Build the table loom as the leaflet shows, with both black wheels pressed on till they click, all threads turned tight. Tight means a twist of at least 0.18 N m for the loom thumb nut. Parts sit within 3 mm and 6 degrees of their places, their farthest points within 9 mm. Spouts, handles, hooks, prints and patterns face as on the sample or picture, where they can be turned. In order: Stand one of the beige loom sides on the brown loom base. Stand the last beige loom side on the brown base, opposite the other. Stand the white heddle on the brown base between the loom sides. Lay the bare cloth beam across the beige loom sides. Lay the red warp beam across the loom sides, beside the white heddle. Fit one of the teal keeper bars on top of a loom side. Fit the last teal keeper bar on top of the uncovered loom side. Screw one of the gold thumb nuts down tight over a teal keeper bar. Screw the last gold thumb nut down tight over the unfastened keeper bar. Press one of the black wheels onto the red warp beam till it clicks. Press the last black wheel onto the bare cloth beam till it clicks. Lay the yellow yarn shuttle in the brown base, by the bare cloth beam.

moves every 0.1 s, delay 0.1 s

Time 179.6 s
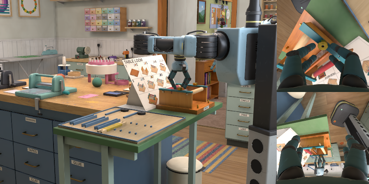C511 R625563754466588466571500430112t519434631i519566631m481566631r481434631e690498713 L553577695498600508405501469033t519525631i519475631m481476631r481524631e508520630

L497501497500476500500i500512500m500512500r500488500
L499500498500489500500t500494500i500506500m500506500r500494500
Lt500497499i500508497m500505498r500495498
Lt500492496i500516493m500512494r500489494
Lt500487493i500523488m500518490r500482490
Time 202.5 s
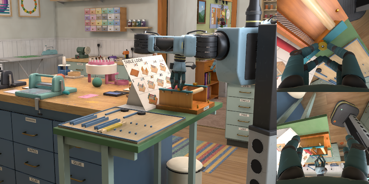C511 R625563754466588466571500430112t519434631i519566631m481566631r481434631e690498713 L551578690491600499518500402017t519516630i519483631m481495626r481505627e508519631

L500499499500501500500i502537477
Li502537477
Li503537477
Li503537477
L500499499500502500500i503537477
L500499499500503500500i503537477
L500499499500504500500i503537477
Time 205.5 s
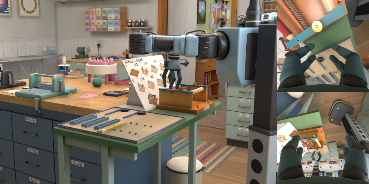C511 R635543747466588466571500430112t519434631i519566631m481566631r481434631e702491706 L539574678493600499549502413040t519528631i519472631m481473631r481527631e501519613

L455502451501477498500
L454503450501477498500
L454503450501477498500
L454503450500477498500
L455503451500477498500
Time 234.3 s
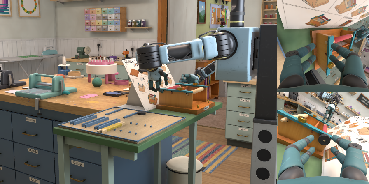C511 R572584756448510415424449541043t519471631i519530631m481529631r481470631e650534763 L530577690533579551544439566038t519528631i519474631m481473631r481527631e513530585

R507486488536491529500 L483496432489502507500
R508486486536488529500 L483497431489502507500
R508484485536486529500 L483497431490502507500
R509484483536484528500 L483498430490501507500e521486456
R509482482536483527500 L483498430489501507500e524488457
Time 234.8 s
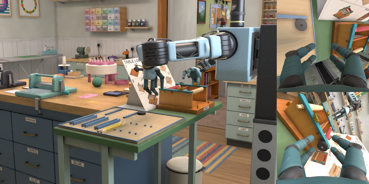C511 R575578751450532419452412495044t519471631i519530631m481529631r481470631e660523761 L522576662524589539551454573038t519528631i519474631m481473631r481527631e518525565

R507483480535480527500 L482498430489501506500
R504484478534478526500e518488491 L482498430489502506500
R499485476533476525500 L482498430489502506500
R495486473533475524500 L483498431489502507500
R491488471532473523500 L483498431489501507500
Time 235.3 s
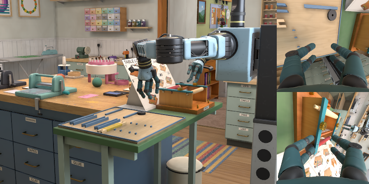C511 R578572743456554428497419441044t519470631i519530631m481530631r481470631e669516757 L514575633516595525556470578038t519528631i519474631m481473631r481527631e530521546

R486490468532471522500 L483498431489501507500
R482491466531470520500 L483498432488501507500
R477492464530469519500 L484499435486502508500
R473494461529467518500 L486500442488502507500
R469495459528465517500 L488501450490501506500
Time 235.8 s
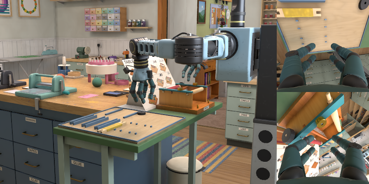C511 R570568728465574443553465423044t519470631i519530631m481530631r481470631e664519760 L505574601505600508560491580038t519528631i519474631m481473631r481527631e547520533

R464497457527464516500 L491504462
R460498455527463514500 L494506472495500502500
R456499453526463513500e412524508 L497505483
R453500451524463511500e404518498 L498503491
R452502451523463509500e402510487
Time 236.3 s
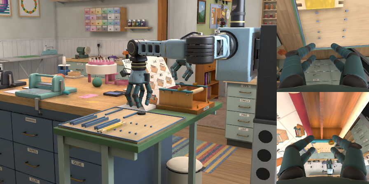C511 R554568710476588459590505458044t519470631i519530631m481530631r481470631e631529766 L502576588501600500560499580038t519528631i519474631m481473631r481527631e552519530

R451503451521463507500
R451503451520463506500
R451504451519463505500
R451504451518462503500
R452505452517461502500
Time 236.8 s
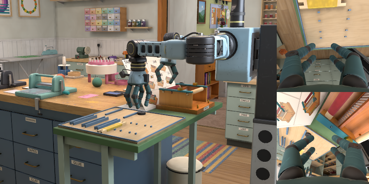C511 R534569692485595474598518510044t519470631i519530631m481530631r481470631e599530756 L501577587501600500560500580038t519528631i519474631m481473631r481527631e552519530

R456507457517459500500
R462509462516457499500
R466515467514462498500
R469523469510470498500
R474534475507480498500
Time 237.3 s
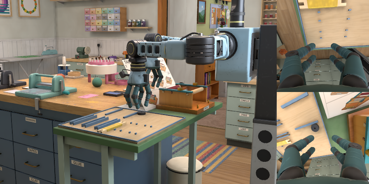C511 R514573673497600494571506570044t519470631i519530631m481530631r481470631e572525725 L501577587501600500560500580038t519528631i519474631m481473631r481527631e552519530

R481543482505486499500
R489545491503491500500
R495541497502493500500
R500533501501495500500
R501524502
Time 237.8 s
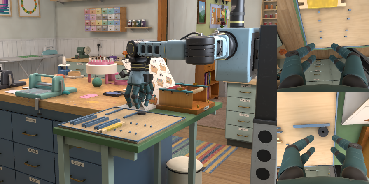C511 R507590666500600500557500582044t519470631i519530631m481530631r481470631e568531712 L501577587501600500560500580038t519528631i519474631m481473631r481527631e552519530

R502515501500498500500
hold
hold
hold
R501499501
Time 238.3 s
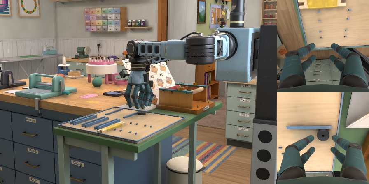C511 R507595667500600501554499584044t519470631i519530631m481530631r481470631e568532712 L502577587501600500560500580038t519528631i519474631m481473631r481527631e552519530

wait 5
R503500502 L502499502
hold
L502499502
hold
L502499501
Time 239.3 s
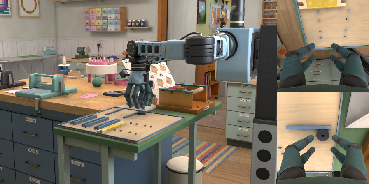C511 R507595667500600501554499584044t519470631i519530631m481530631r481470631e569532712 L502576588501600500560500580038t519528631i519474631m481473631r481527631e552519530

R501499501
hold
R501501501
R501505501
R501511500
R501517500
R501520501
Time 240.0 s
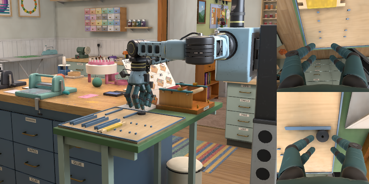C511 R507597667500600500554499584044t519470631i519530631m481530631r481470631e569533712 L502576588501600500560500580038t519528631i519474631m481473631r481527631e552519530

R501518501
R502513501t500508500i500492500m500492500r500508500
R502508501t500511500i500488500m500488500r500512500
Rt500512500i500488500m500488500r500512500
Rt500506500m500490499r500510499
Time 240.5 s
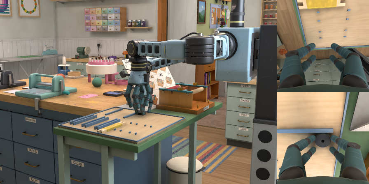C511 R507604667500600501554499584031t519477631i519524631m481522631r481478631e569536710 L502576588501600500560500580038t519528631i519474631m481473631r481527631e552519530

Rt500517493i500473489m500476489r500524489
Rt500530483i500454470m500461472r500539472
Rt500537475i500447455m500458461r500542461
Rt500536477i500448457m500467469r500533470
Rt499538476i500447455m500465467r500534469
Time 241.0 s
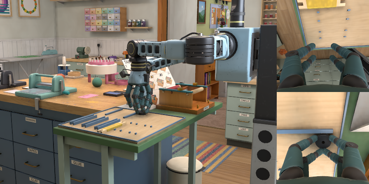C511 R507604667500600501554499584025t519480629i519522631m481505625r481496625e569536710 L502576588501600500560500580038t519528631i519474631m481473631r481527631e552519530

Rt499537477m500465468
hold
R501500500
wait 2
Rt500534480i500449461m500467471r500532473
Rt500517494i500472488m500483490r500516490
Rt500499500i500501500m500501500r500499500
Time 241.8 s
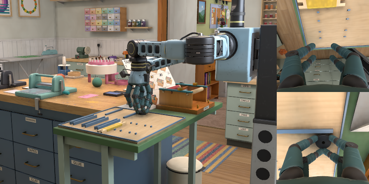C511 R507604667500600501554499584025t519481629i519522631m481505625r481496625e569536710 L502576588501600500560500580038t519528631i519474631m481473631r481527631e552519530

Rt500498500i500503500m500503500r500498500
Rt500496500i500504500m500504500r500496500
Rt500491501i500507500m500516503r500485503
R502499501t500489501i500508500m500522505r500482505
Rt500494501i500504500m500520505r500483505
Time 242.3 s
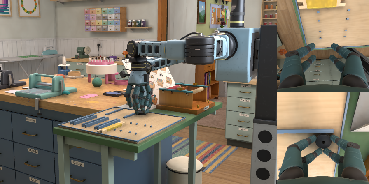C511 R507604667500600501554499584036t519475630i519527631m481510626r481490626e569536710 L502576588501600500560500580038t519528631i519474631m481473631r481527631e552519530

Rt500499501i500501500m500512503r500488503
Ri500499500m500505501
Rt500501500
R501495501i500499500r500498500
R501490500
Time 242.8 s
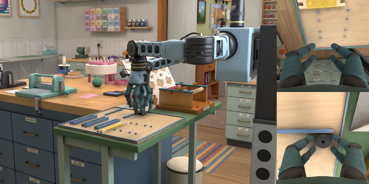C511 R507604667500600501554499584045t519470631i519531631m481529631r481472631e569536710 L502576588501600500560500580038t519528631i519474631m481473631r481527631e552519530

R501483500r500499500
R502478500
R502478501
R502481501
R501487501
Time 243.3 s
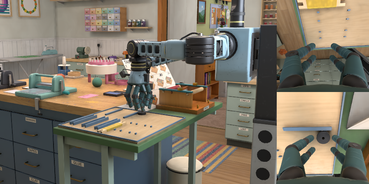C511 R507598667500600500554500584044t519470631i519531631m481530631r481471631e569533712 L502576588501600500560500580038t519528631i519474631m481473631r481527631e552519530

hold
hold
R502499500
hold
hold
hold
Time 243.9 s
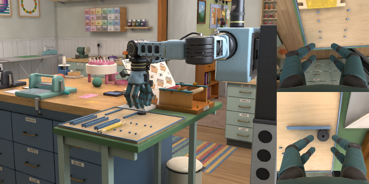C511 R507595667500600501554499584044t519470631i519531631m481530631r481471631e569532712 L502576588501600500560500580038t519528631i519474631m481473631r481527631e552519530

R502505500
R502511500
R503518500500501501500
R503521500
R503520501
R502516500t500506500i500494500m500494500r500505500
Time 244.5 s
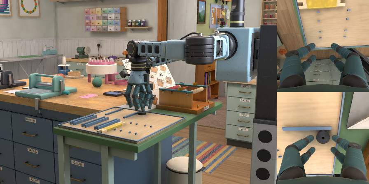C511 R507600667500600501555499583044t519470631i519531631m481530631r481471631e569534712 L502576588501600500560500580038t519528631i519474631m481473631r481527631e552519530

R502510500t500512500i500488500m500488500r500511500
R501505500t500512500i500488500m500488500r500512500
Ri500491500m500489500r500511500
Rt500514494i500476490m500481492r500519492
Rt500528485i500456473m500464476r500536477
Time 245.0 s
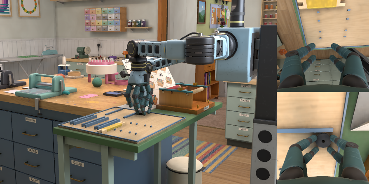C511 R507604667500600501555500583031t519478632i519525632m481518631r481482631e569536711 L502576588501600500560500580038t519528631i519474631m481473631r481527631e552519530

R502501501t500538475i500446454m500457460r500543461
Ri500447457m500467470r500533470
Rt499539476i500446455m500466469r500534469
Rt499537477
Ri500446454
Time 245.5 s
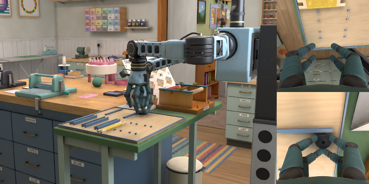C511 R508604667500600501555500583025t519481629i519522631m481504625r481495625e569536711 L502576588501600500560500580038t519528631i519474631m481473631r481527631e552519530

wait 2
Rt500521491i500466483m500480487r500520487
Rt500499500i500501500m500501500r500501500
Rt500498500i500502500m500502500r500498500
Rt500496500i500504500m500504500r500496500
Rt500492501i500507500m500514503r500486503
Rt500490501i500508500m500518505r500483504
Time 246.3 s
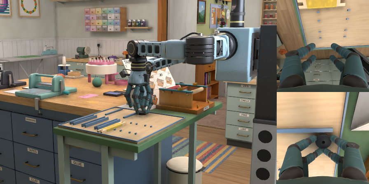C511 R508604667500600501555500583032t519477630i519526631m481507625r481492626e569536711 L502576588501600500560500580038t519528631i519474631m481473631r481527631e552519530

Rt500494501i500503500m500518505r500483504
Rt500499501m500512503r500488503
Rm500507502r500492502
Rt500501500m500504501
R501496501
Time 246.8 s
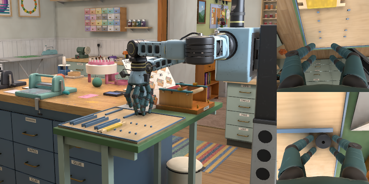C511 R508604667500600501555500583045t519470631i519531631m481527631r481473630e569536711 L502576588501600500560500580038t519528631i519474631m481473631r481527631e552519530

R501490501m500502500
R501484500r500499500
R502479500
R502478500
R502480501
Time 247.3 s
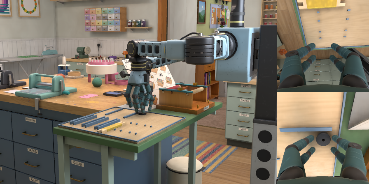C511 R507600667499600501555500583044t519470631i519530631m481530631r481471631e569534712 L502576588501600500560500580038t519528631i519474631m481473631r481527631e552519530

R501486501
hold
hold
hold
hold
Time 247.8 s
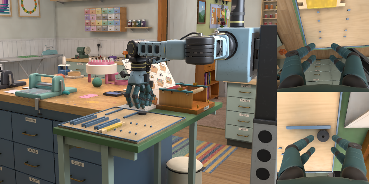C511 R507595667500600501555500583044t519470631i519530631m481530631r481470631e569532713 L502576588501600500560500580038t519528631i519474631m481473631r481527631e552519530

R501504501499499500500
R500510502
R500517503
R500520503500499500500
R501518502
R501514501t500506500i500494500m500494500r500506500
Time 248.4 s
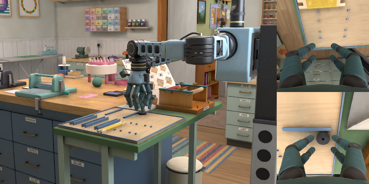C511 R507600668500600500554500584044t519470631i519530631m481530631r481470631e569534712 L502576588501600500560500580038t519528631i519474631m481473631r481527631e552519530

R501509500t500512500i500488500m500488500r500512500
R501505500t500512500i500488500m500488500r500512500
Rt500508500i500491500m500491500
Rt500510496i500482493m500484494r500516494
Rt500525487i500461477m500465479r500534479
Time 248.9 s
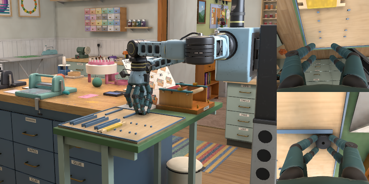C511 R507604668500600500554500584027t519480632i519523632m481519631r481481631e569536711 L502576588501600500560500580038t519528631i519474631m481473631r481527631e552519530

Rt500536475i500448456m500454460r500545461
Rt499533480i500452464m500466474r500532476
Rt498530483i500454467m500476484r500523485
Rt498532481i500452462m500469474r500526481
Rt498535477i500448454m500466468r500530477
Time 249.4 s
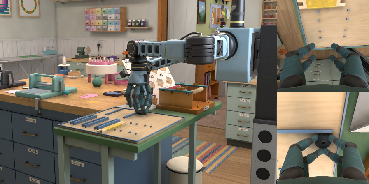C511 R507604668500600500554500584023t520481629i519520631m481505626r481495625e569536711 L502576588501600500560500580038t519528631i519474631m481473631r481527631e552519530

hold
Rt498535478i500449456
R502500500r500529478
R504499499
R505499499
R506500498
Rt499520491i500468483m500480486r500516491
Rt500499500i500499500m500501500r500501500
